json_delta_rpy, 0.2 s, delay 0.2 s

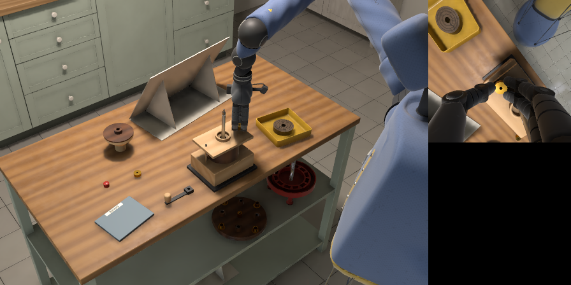R 619 -191 1021, 0 0 -100, -42 91 0, 15, tips 0 -20 176, 15 17 177, -15 18 177. Camera 24 1093 2122, 36 -67 -64, -87 -49 1

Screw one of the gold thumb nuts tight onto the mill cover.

{"arm": {"position": {"x": 0.6, "y": -0.5, "z": 0.0}, "rotation": {"roll": 0.1, "pitch": 0.0, "yaw": 0.8}, "grip": 0.11, "thumb": {"thumb_x": 0.0, "thumb_y": -5.1, "thumb_z": 1.9}, "index": {"index_x": 0.0, "index_y": 4.8, "index_z": 0.3}, "middle": {"middle_x": 0.0, "middle_y": 5.0, "middle_z": 1.0}}}
